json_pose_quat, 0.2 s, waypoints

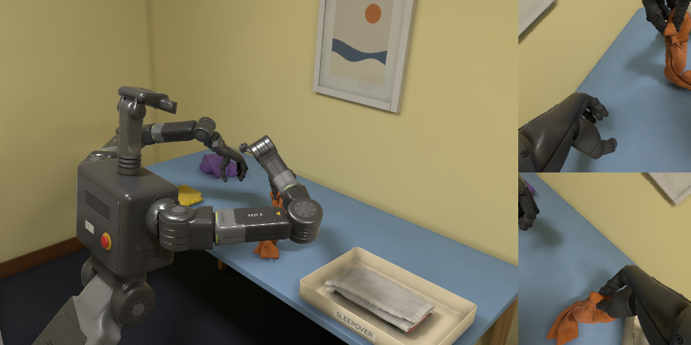R 525 -118 989, -1 0 -100, 100 8 -1, 2, tips 14 36 126, 22 52 126, 4 54 126, -13 47 121, -28 49 109. L 536 129 962, 0 0 -100, -91 42 0, 44, tips 15 -17 124, 21 -76 125, 4 -76 125, -13 -76 122, -28 -79 110. Base. Camera -576 -1152 1721, 64 66 -40, 73 -69 3
{"right": {"position": [0.525, -0.118, 0.989], "rotation": [0.002, -0.679, -0.734, 0.003], "gripper": 0.002, "thumb": [0.014, 0.036, 0.126], "index": [0.022, 0.052, 0.126], "middle": [0.004, 0.054, 0.126], "ring": [-0.013, 0.047, 0.121], "little": [-0.028, 0.049, 0.109]}, "left": {"position": [0.536, 0.129, 0.962], "rotation": [0.002, 0.537, -0.843, -0.001], "gripper": 0.044, "thumb": [0.015, -0.017, 0.124], "index": [0.021, -0.076, 0.125], "middle": [0.004, -0.076, 0.125], "ring": [-0.013, -0.076, 0.122], "little": [-0.028, -0.079, 0.110]}, "base": [0.000, 0.000, 0.000]}

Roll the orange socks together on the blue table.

{"right": {"position": [0.539, -0.113, 0.977], "rotation": [0.002, -0.672, -0.740, 0.004], "gripper": 0.000, "thumb": [0.020, 0.074, 0.108], "index": [0.019, 0.033, 0.118], "middle": [0.005, 0.043, 0.121], "little": [-0.028, 0.050, 0.109]}, "left": {"rotation": [0.003, 0.537, -0.843, -0.001], "index": [0.021, -0.076, 0.126], "ring": [-0.013, -0.076, 0.121], "little": [-0.028, -0.079, 0.109]}}
